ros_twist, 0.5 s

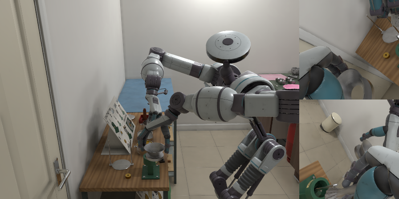R 622 121 1074, 36 3 -93, -15 99 -3, 15, tips 22 39 153, 34 74 154, 8 75 155. L 630 347 1065, 13 29 -95, -91 42 1, 90, tips 22 -4 154, 30 -114 154, 6 -114 154. Base. Camera 792 1395 1683, -13 -93 -33, -99 15 -3

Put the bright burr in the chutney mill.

right_twist: {linear: {x: 0.000, y: 0.070, z: 0.004}, angular: {x: 0.00, y: 0.00, z: 0.04}}
right_gripper: {position: 0.000}
right_thumb: {thumb_x: 0.000, thumb_y: 0.000, thumb_z: 0.000}
right_index: {index_x: 0.000, index_y: 0.000, index_z: 0.000}
right_middle: {middle_x: 0.000, middle_y: 0.000, middle_z: 0.000}
left_twist: {linear: {x: 0.000, y: 0.000, z: 0.000}, angular: {x: 0.00, y: 0.00, z: 0.00}}
left_gripper: {position: 0.075}
left_thumb: {thumb_x: 0.000, thumb_y: 0.000, thumb_z: 0.000}
left_index: {index_x: 0.000, index_y: 0.000, index_z: 0.000}
left_middle: {middle_x: 0.000, middle_y: 0.000, middle_z: 0.000}
cmd_vel: {linear: {x: 0.000, y: 0.000}, angular: {z: 0.000}}
